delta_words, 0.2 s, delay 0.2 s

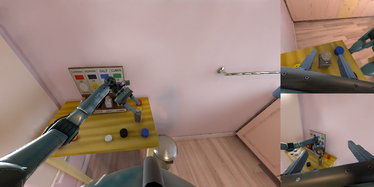R 281 76 159, -67 7 74, 70 -28 66, 110. L -26 411 392, 72 61 -34, -42 0 -91, 58. Base. Camera 1444, 0 62 79, 100 0 0

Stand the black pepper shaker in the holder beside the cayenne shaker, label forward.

R right 0 L right 7 down 22 near 4 B500500500
